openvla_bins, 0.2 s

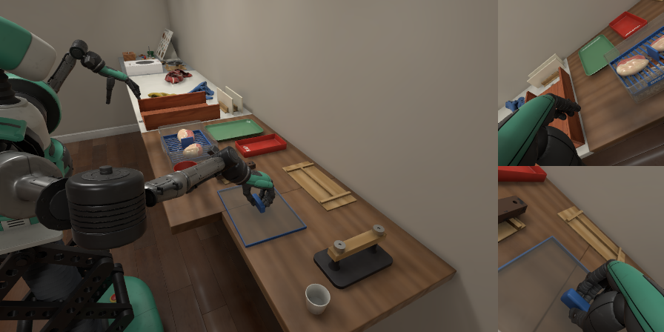R 26 107 834, 6 83 55, 84 -34 42, 10, tips 16 34 124, 20 60 126, 4 58 125, -13 56 122, -28 56 110. L -517 -276 1116, 0 85 53, -86 27 -44, 96, tips 15 12 123, 21 -106 124, 4 -106 125, -13 -107 122, -28 -104 102. Base. Camera 560, 0 -85 -53

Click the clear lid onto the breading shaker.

128 128 128 128 128 128 0 126 120 132 128 132 130 128 131 129 127 129 129 128 128 128 128 128 128 128 128 128 255 128 128 128 128 128 128 128 128 128 128 128 128 128 128 128 128 128 128
